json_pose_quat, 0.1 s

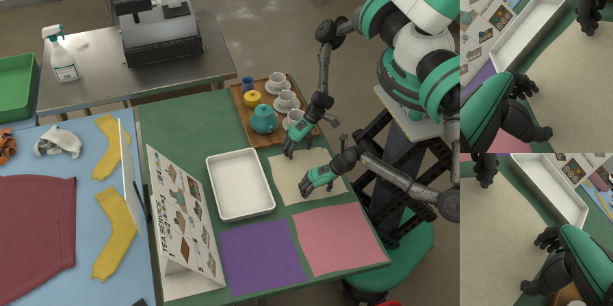R 354 -93 25, -1 1 -100, 97 26 -1, 68, tips 15 5 124, 21 88 125, 4 88 125, -13 89 122, -27 88 110. L 356 97 26, 0 1 -100, -97 25 1, 67, tips 15 -6 124, 21 -88 126, 4 -88 126, -13 -89 122, -27 -91 109. Base. Camera 778 996 1282, -10 -67 -73, -97 22 -7
{"right": {"position": [0.354, -0.093, 0.025], "rotation": [0.009, -0.608, -0.794, 0.001], "gripper": 0.068, "thumb": [0.015, 0.005, 0.124], "index": [0.021, 0.088, 0.125], "middle": [0.004, 0.088, 0.125], "ring": [-0.013, 0.089, 0.122], "little": [-0.027, 0.088, 0.110]}, "left": {"position": [0.356, 0.097, 0.026], "rotation": [0.001, -0.611, 0.791, 0.004], "gripper": 0.067, "thumb": [0.015, -0.006, 0.124], "index": [0.021, -0.088, 0.126], "middle": [0.004, -0.088, 0.126], "ring": [-0.013, -0.089, 0.122], "little": [-0.027, -0.091, 0.109]}, "base": [0.000, 0.000, 0.000]}

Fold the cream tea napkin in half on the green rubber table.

{"right": {"position": [0.353, -0.093, 0.024], "rotation": [0.008, -0.607, -0.795, 0.000], "middle": [0.004, 0.089, 0.125], "little": [-0.028, 0.091, 0.109]}, "left": {"position": [0.355, 0.097, 0.025], "rotation": [0.001, -0.610, 0.792, 0.003], "gripper": 0.068, "little": [-0.028, -0.091, 0.109]}}
